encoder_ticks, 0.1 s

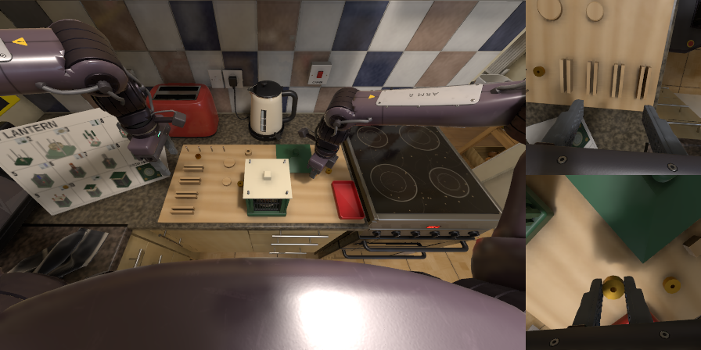R joints 107 37 -125 100 -63 8 -82, 485 -192 85, 0 0 -100, 80 -60 0, 23. L joints 141 51 -139 117 -71 23 56, 433 272 223, 0 0 -100, -100 0 0, 66. Torso joints 842. Base. Head 0 57. Camera 126 0 629, 54 0 -84, 0 -100 0
3264,2469,625,3191,1331,2144,1119,23,3655,2628,464,3380,1237,2313,2691,66,842,0,0,2048,2049,2699

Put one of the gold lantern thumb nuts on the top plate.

3330,2445,636,3220,1302,2198,937,17,3654,2628,464,3379,1238,2312,2690,66,842,0,0,2048,2050,2699
